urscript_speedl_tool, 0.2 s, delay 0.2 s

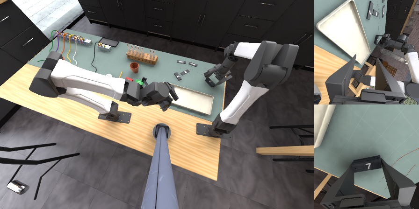R 376 608 449, 0 100 1, -50 -1 87, 75. L 65 481 304, 72 58 39, 51 -82 27, 56. Camera 622, 0 91 41, 100 0 0

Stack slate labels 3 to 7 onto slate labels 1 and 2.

speedl(in_tool([0.000, 0.000, 0.000, 0.00, 0.00, 0.00]), a=5) # right
rq_move(0) # right
speedl(in_tool([0.000, 0.000, 0.000, 0.00, 0.00, 0.00]), a=5) # left
rq_move(65) # left
